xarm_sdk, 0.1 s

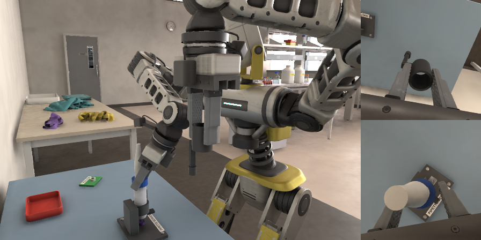R 444 -23 910, 32 -38 -87, -77 -64 0, 56. L 484 261 1104, 0 0 -100, 15 99 0, 32. Base. Camera 755 553 1208, -60 -77 -20, -79 61 0
right.set_servo_cartesian([444.0, -22.7, 910.1, 180.0, -29.7, -50.4])
right.set_gripper_position(433)
left.set_servo_cartesian([484.1, 261.2, 1104.2, -180.0, 0.2, 171.4])
left.set_gripper_position(249)
base.move(0.0, 0.0, 0.0)

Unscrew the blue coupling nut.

right.set_servo_cartesian([444.7, -22.5, 910.3, 180.0, -29.7, -75.2])
left.set_servo_cartesian([484.2, 261.1, 1104.4, -179.9, 0.2, 171.4])
left.set_gripper_position(144)
base.move(-0.1, 0.0, 0.0)
